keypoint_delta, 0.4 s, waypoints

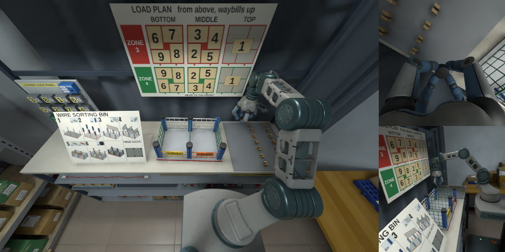R 328 569 551, 0 100 0, -98 0 17, 28, tips 0 -24 156, 24 0 156, 0 23 156, -23 0 157. Base. Camera 1553, 0 76 65, 100 0 0

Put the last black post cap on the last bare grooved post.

R405459492485501503513501497t500510496i484500493m500484493r517500492 B500500500
